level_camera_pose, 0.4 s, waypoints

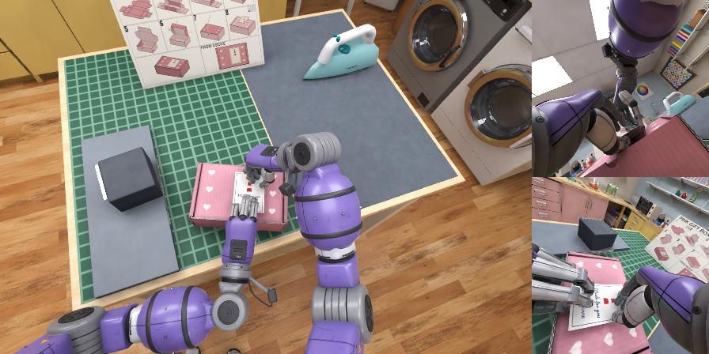R 20 629 293, -3 99 -12, -79 5 61, 9, tips 15 34 125, 21 59 125, 4 58 124, -12 60 122. L -1 620 222, 5 50 87, -4 87 -50, 16, tips 16 -30 124, 24 -61 125, 6 -61 125, -10 -40 65. Base. Camera 719, 6 90 44, 100 -6 0
R505657323497599488421505561009t500500500i500500500m500500500r500500500 L500655306505550587496587450016t500500500i500500500m500500500r500500500 B500500500

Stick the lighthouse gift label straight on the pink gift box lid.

R505658323496599487421505561013t500499500m499510505r500501501 L500655305505550586496587450019t498501501i500499501
